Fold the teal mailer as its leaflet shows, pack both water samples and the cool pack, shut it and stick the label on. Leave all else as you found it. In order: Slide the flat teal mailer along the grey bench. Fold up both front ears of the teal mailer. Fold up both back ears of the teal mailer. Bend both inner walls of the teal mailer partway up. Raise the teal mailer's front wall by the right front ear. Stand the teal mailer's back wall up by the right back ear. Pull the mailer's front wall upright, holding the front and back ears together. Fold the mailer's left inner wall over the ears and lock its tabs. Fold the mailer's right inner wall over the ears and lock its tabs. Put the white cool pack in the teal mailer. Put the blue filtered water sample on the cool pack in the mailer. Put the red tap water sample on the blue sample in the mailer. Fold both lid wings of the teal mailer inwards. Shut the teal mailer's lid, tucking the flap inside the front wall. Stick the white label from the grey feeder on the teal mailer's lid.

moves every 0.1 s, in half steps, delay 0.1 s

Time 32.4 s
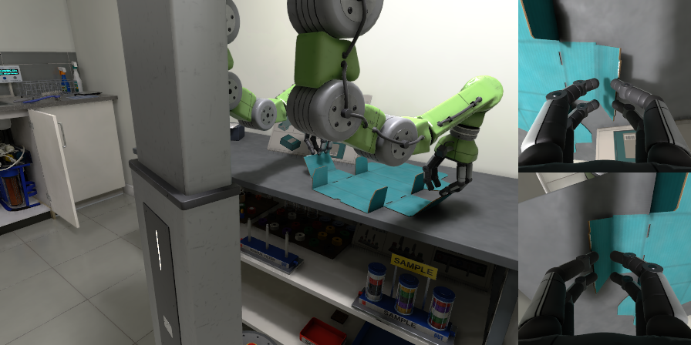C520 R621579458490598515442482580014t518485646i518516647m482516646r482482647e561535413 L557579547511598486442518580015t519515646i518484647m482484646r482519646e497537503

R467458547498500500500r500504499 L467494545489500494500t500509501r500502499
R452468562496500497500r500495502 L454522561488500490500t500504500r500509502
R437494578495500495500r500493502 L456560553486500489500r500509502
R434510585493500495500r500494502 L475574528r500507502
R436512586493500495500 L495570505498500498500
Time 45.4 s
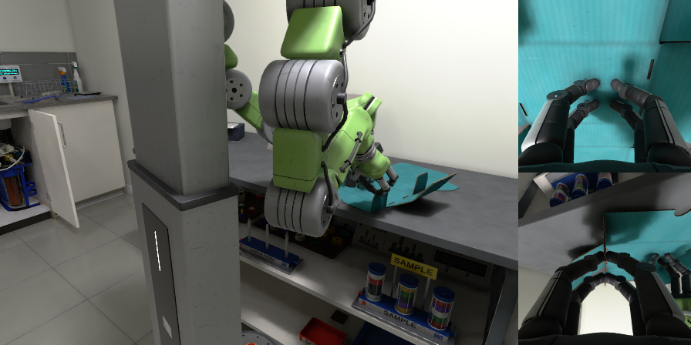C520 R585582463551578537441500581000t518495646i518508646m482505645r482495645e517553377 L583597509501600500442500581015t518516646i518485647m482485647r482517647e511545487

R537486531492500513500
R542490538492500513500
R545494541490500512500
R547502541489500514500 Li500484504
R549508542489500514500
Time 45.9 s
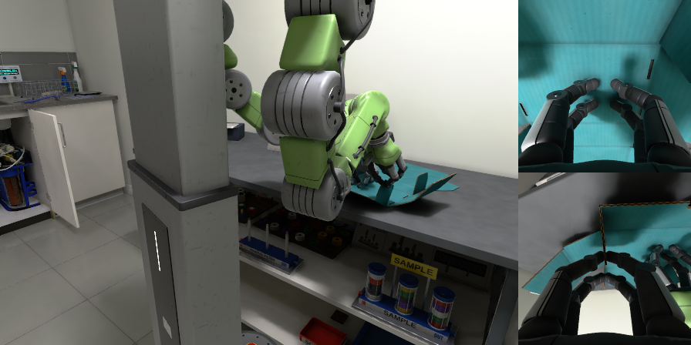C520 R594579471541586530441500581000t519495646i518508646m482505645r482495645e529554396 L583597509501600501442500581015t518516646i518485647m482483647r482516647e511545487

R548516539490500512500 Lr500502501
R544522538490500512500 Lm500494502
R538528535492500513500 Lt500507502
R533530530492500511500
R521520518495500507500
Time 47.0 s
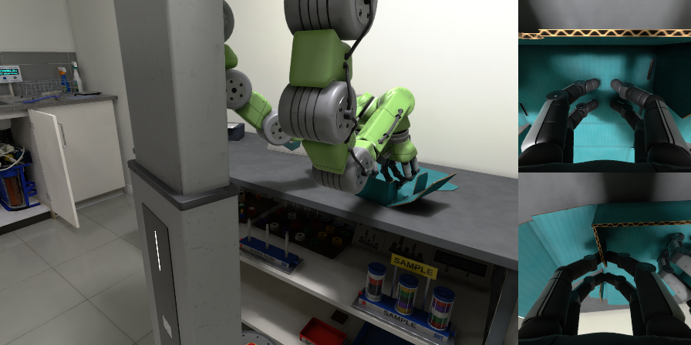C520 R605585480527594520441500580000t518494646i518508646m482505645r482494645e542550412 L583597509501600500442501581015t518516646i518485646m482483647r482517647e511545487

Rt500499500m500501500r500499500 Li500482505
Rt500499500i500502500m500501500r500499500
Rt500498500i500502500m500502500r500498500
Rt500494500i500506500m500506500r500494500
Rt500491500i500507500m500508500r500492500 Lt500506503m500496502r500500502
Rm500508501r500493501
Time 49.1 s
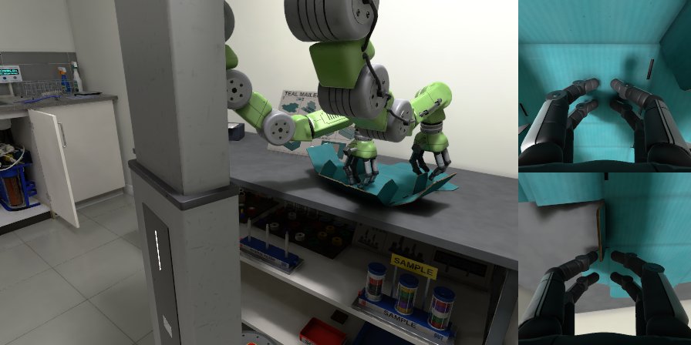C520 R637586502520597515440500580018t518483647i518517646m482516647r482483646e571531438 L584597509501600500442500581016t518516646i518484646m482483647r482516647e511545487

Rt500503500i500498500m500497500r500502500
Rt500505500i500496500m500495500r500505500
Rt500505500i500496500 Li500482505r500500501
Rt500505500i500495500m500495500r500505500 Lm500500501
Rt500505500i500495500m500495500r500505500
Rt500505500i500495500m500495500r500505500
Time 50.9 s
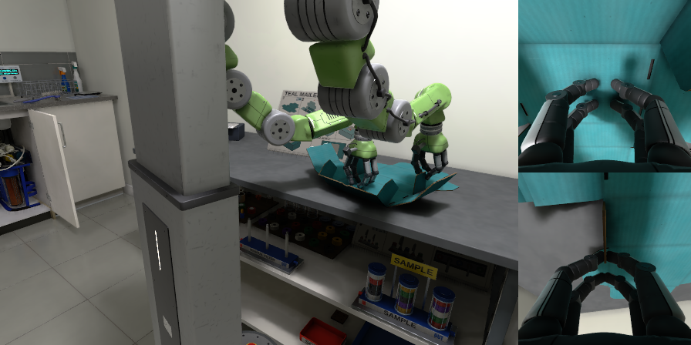C520 R637587501520597515440500580000t518495646i518508646m482504645r482495645e571531438 L584597509501600500442501581016t518516646i518484646m482484647r482517647e511545487

R475480483508500487500
R467480478511500486500
R460484474513500484500
R456488472513498484500 Lm500501500
R455496469511500486500 Lr500498500
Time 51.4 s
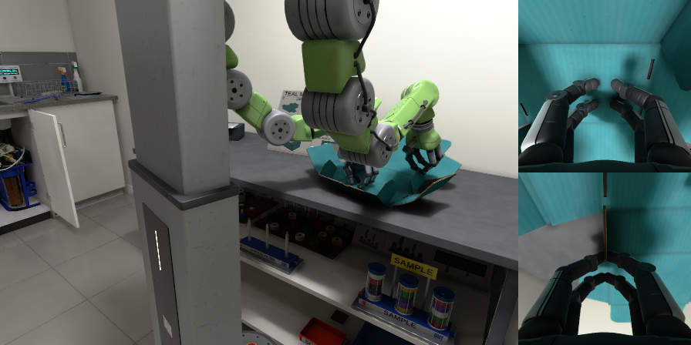C520 R630580496535590526440500580000t518495646i518508646m482504645r482495645e559542428 L584597509501600500442501581016t518516646i518484646m482484647r482517647e510545487

R457504470511500486500
R460510474511500486500
R462516477510500488500 Lt500504502
R465520477508500489500
R467524478508498491500 Lr500498501
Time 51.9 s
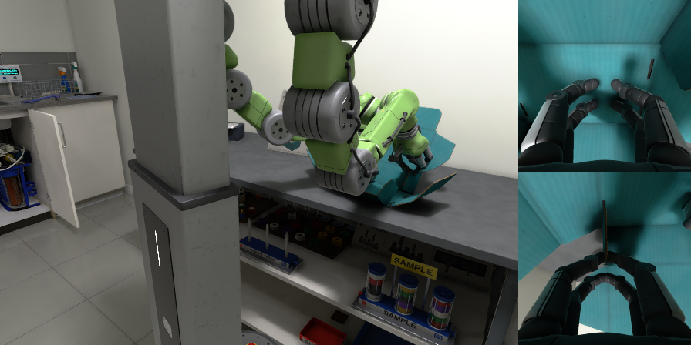C520 R619578489548580536440500580000t518495646i518508646m482504645r482495645e543552413 L584597509501600500442501581016t518516646i518484646m482484647r482517646e511545487

R473528483508498491500 Lm500502500
R478528486505500493500
R487534494503500496500
R496538499
R502536502
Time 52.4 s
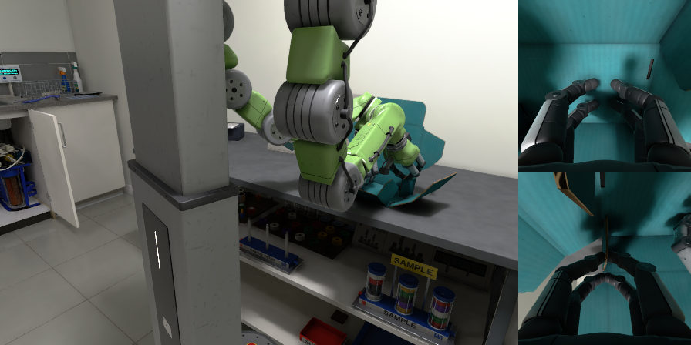C520 R614581485555573541440500580000t518496645i518508646m482504645r482495645e534556402 L583597509501600500442500581016t518515646i518483646m482485647r482516647e511545487

Li500483505
Lm500499500
R507528505497500504500
hold
Li500484505
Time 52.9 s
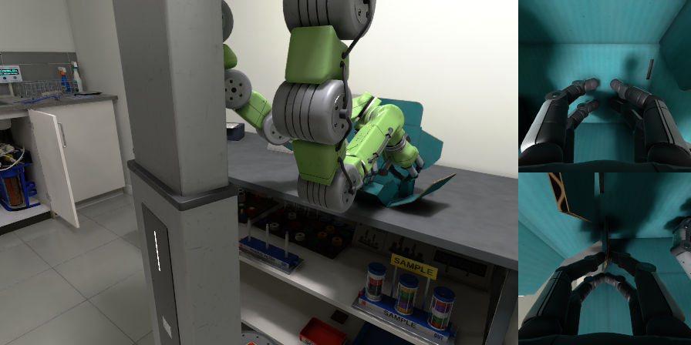C520 R613582485554573541440500580000t518496645i518508646m482504645r482495645e533556402 L583597509501600500442501581016t518515646i518483647m482485647r482516647e511545487

L492532499t501506502i500483505m500498500r500500501
L492498499500500502500
L492454499502500498500t501506502m500499500r500501500
L498414500511500486500t499500500
L496396501519500475500t499497499i500509497r500501499
L484398501521498471500i500514496
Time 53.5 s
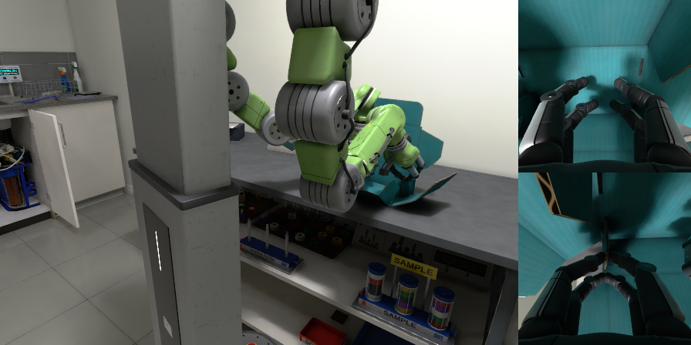C520 R614582486554573541440500580000t518496645i518508646m482504645r482495645e534556402 L583587509505600503442500581037t519521648i518467651m482483647r482516647e508545486

L467410504521498471500t500497499i500514496
L437448511521500473500
L410486516521500473500
L405514521521498471500
L416530523521498471500
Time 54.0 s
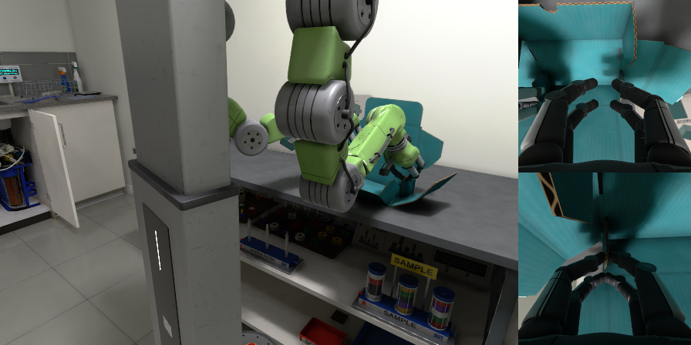C520 R614582486554573541440500580000t518496645i518508646m482504645r482495645e534556402 L570569511532592523441500581019t518517647i518482647m482483647r482517647e487552479

L456542520521498473500
L496544513521498473500
L509530506513500482500
hold
hold
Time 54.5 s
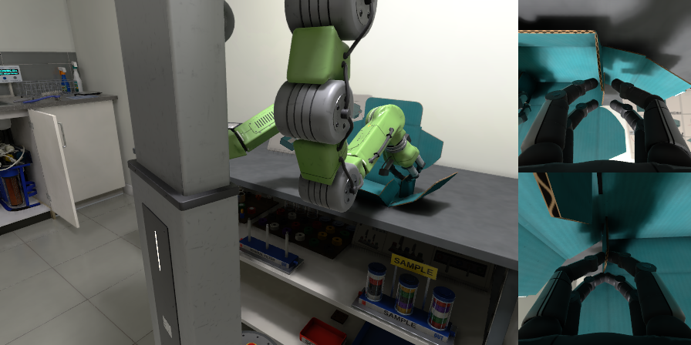C520 R614582486554573541440500580000t518496645i518508646m482504645r482495645e534556402 L560577516552577538441500580018t518517647i518482647m482483647r482517647e460558471

Lt500496500i500504500m500503500r500497500
Lt500494500i500506500m500505500r500495500
Lt500494500i500506500m500505500
Lt500494500i500506500m500505500r500495500
Lt500494500i500506500m500505500r500495500
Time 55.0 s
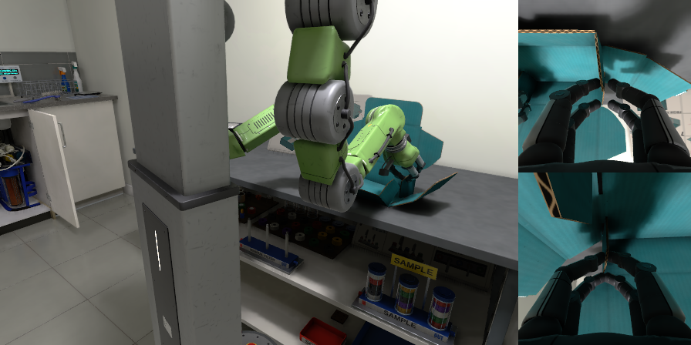C520 R614582486554573541440500580000t518496645i518508646m482504645r482495645e534556402 L560577516552576538441500581007t518511647i518488647m482487647r482512647e460558471

Lt500494500i500506500m500505500r500495500
Lt500498500i500506499m500505500r500495500
Lt500498499i500503499r500497500
Lt500488494i500518491m500514493r500486493
Lt500478487i500531481m500527483r500473483
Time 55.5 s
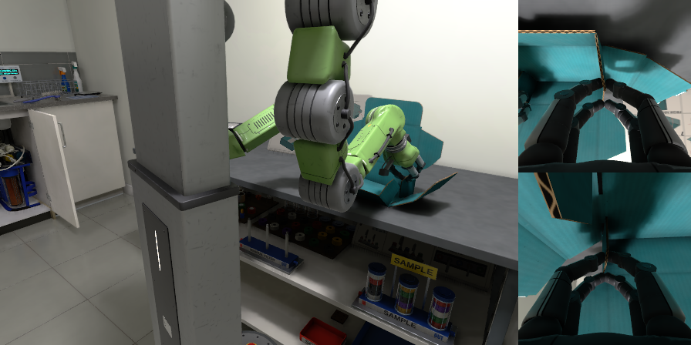C520 R614582486554573541440500580000t518496645i518508646m482504645r482495645e534556402 L560577516552576538441500581000t518507647i518491648m482493647r482507647e460558471

Lt500471482i500539472m500535474r500465474
Lt500473482
Lt500473483
Lt500474483r500467476
L511504506502500498500
L526512515505500493500
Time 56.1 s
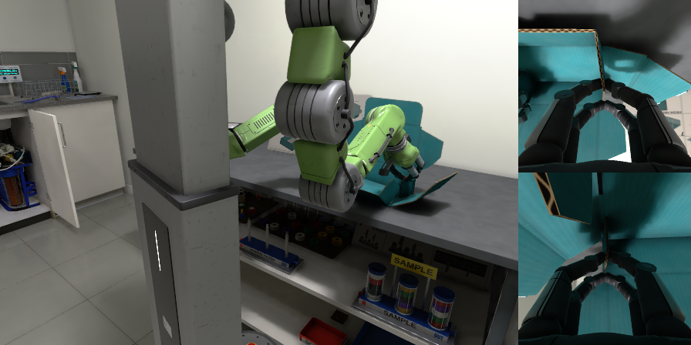C520 R614582486554573541440500580000t518496645i518508646m482504645r482495645e534556402 L561578516552576538441500580000t519505646i518492647m482495645r482505645e460558471

L535518523505500493500
L536526525
L538530525
L536534523
L527534517
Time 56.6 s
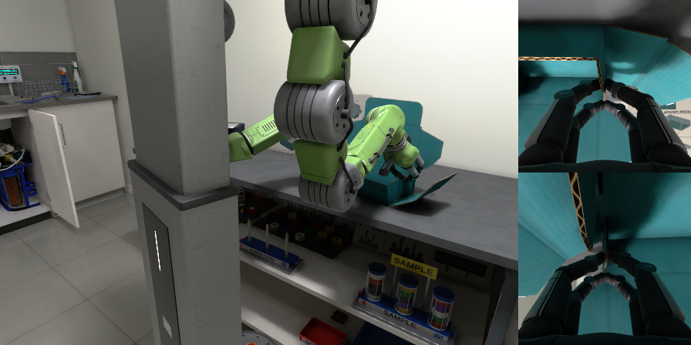C520 R614582486554573541440500580000t518496645i518508646m482504645r482495645e534556402 L570581521555573540441500580000t519505646i518493647m482495645r482505645e465559473

L515532509
L506524503
L500518500
hold
hold
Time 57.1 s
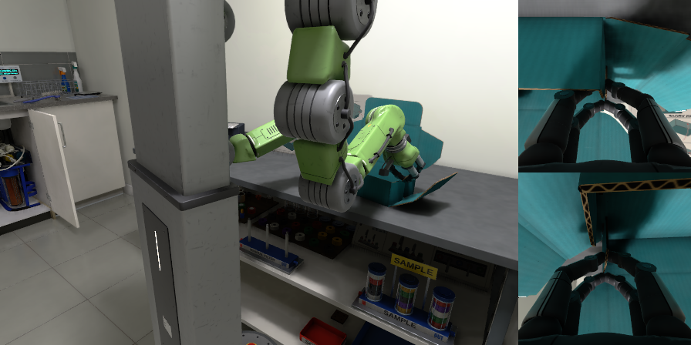C520 R614582486554573541440500580000t518496645i518508646m482504645r482495645e534556402 L572585523555573541441500581000t518505646i518493647m482495645r482504645e468559474

L500508500489498514500
L498498498481496525500
L498492498479496529500
L500490498478496531500
L504496499479498527500
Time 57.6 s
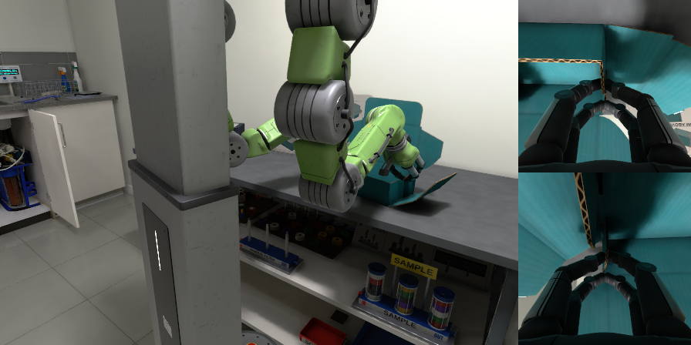C520 R614582486554573541440500580000t518496645i518508646m482504645r482495645e534556402 L571583523539587530439500579000t518505646i518493647m482495645r482505645e481557478

Rt501519490i500470483m500472483r500528483 L508506501482498523500
R500520500t500507497i500489496m500490496r500510496 L508512503484500521500
R500514500t500499500i500500501m500501500r500499500 L506514503484500521500
R502508500t500499500i500501500 L502514502489500514500
R502504500t500499499i500501499m500501499r500499499 L502516500495500507500
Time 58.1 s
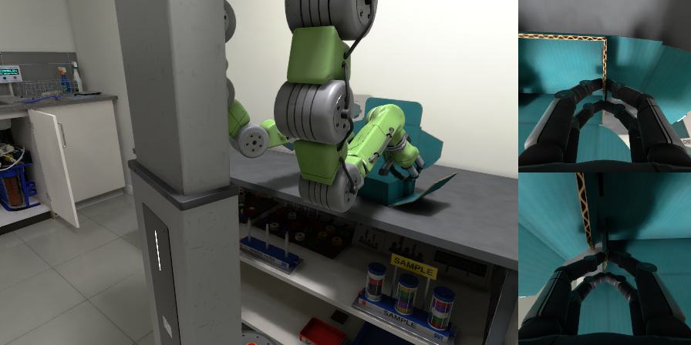C520 R614582486554574541440500580000t517494646i518510647m482506646r482493646e534556402 L572583523524595519438500578000t518505646i518493647m482495645r482504643e491553483

Rt500498499i500501499m500501499r500498499 Lr500469480
R500500500498500502500t500494500i500505500m500506500r500494500
R498504498490500512500t501486501i500512500m500512501r500489501
R495506493481500525500t501488501i500509500r500490501
R494508491476498530500t501493501i500505500r500493501 L498514500
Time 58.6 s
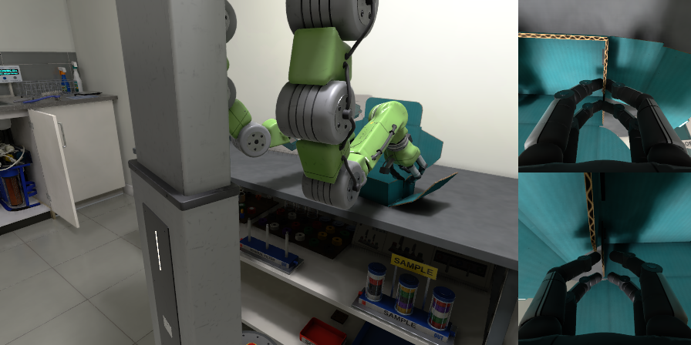C520 R613583485549579537440500580017t518484646i518517646m482514646r482486646e535555404 L572584523523596518438500579000t518505646i518493647m482493646r482502642e492552484

R494508491476498530500m500504500r500496500
R494506491476500530500
R494506491476500532500
R494508491476498532500
R491508492476498530500
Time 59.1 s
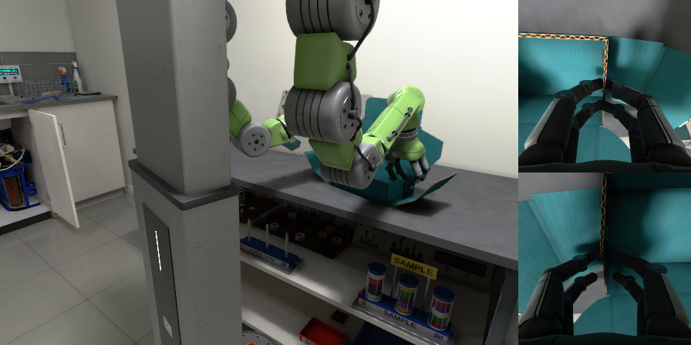C520 R611585482522596518439500579024t519480646i518520646m482520646r482480646e546549415 L572584523523596518438500579000t518505646i518493647m482493646r482502642e492552484

R491506492476500530500
R494506491477500528500
R497504495485500518500
hold
R498500500
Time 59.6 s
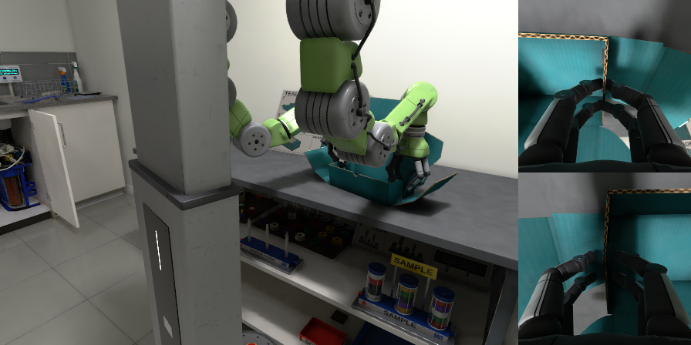C520 R609587479500600500438500579024t519480646i518520646m482520646r482480646e556541425 L573584523523596518438500579000t518505646i518493647m482493646r482502642e492552484

Rt500503500i500498500m500497500r500502500
Rt500505500i500496500m500495500r500504500
Ri500496500r500504500
Rt500505500i500496500m500495500r500504500
Rt500505500i500495500m500495500r500504500
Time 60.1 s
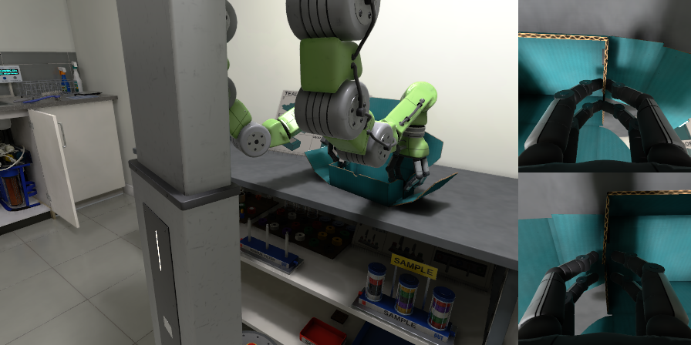C520 R608587479500600500438500579016t519485646i518517646m482516647r482483646e556541425 L573584523523596518438500579000t518505646i518493647m482493646r482502642e492552484

Rt500505500m500495500r500504500
Rt500505500i500495500m500495500r500504500
Rt500505500i500495500m500495500r500504500
Rt500505500i500495500m500495500r500504500
Rt500504500i500495500m500500499r500505500
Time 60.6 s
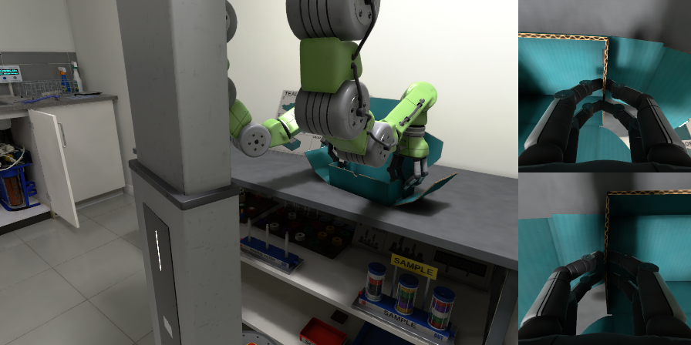C520 R608587479500600500438500579001t519493647i518510647m482510647r482489646e556541425 L573584523523596518438500579000t518505646i518493647m482493646r482502642e492552484

Rt500499500i500500499m500501499r500505500
Ri500500499r500505500
Rt500507497i500491496m500491497r500506497
Rt500518492i500476489m500476489r500520489
Rt500526485i500465478m500464478r500531478
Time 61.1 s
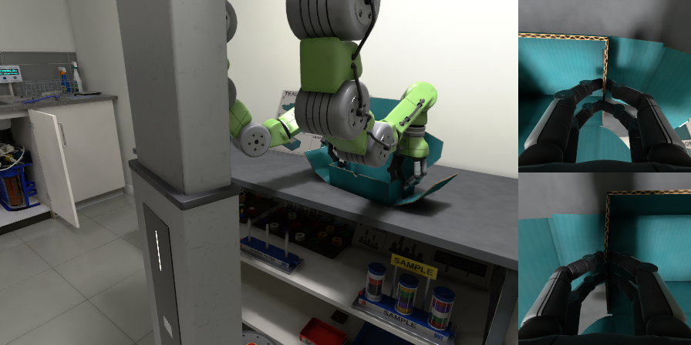C520 R608587479500600500438500579000t519494647i518509646m482510646r482494646e556541425 L573584523523596518438500579000t518505646i518493647m482493646r482502642e492552484

Rt500527483i500462474m500463475r500534475
hold
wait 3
R499498496
R497496495
hold
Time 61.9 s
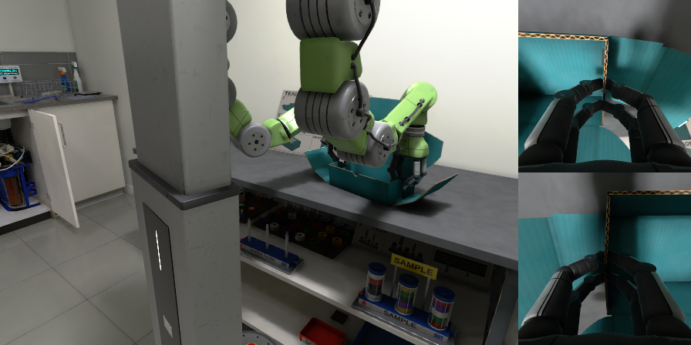C520 R608587479500600500438500579000t519496646i518508646m482507646r482495645e556541425 L573584523523596518438500579000t518505646i518493647m482493646r482502642e492552484

hold
hold
L499508496
L501504494t500480489i500531481m500528483r500477487
L501502494t500493497i500512495m500510495r500491496
L499500496t500501500i500499500m500499500r500499500
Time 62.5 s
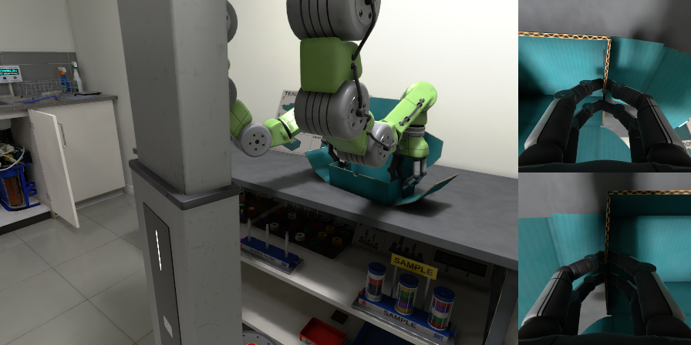C520 R608587479500600500438500579000t519496646i518508646m482507646r482495645e556541424 L573583522523596518438500579000t518505646i518493647m482493646r482502642e493552484

R498504498 Lr500501500
R498508498 L498498500t500501499i500498499m500500499r500502500
R498510500 L498494500t500502499i500498499m500500499r500503500
R498514500 L498486500t500506500i500495500m500496500r500506501
R498514498505500493500m500465476r500533477 L500458500498500500500t500509500i500493500m500494500r500511502
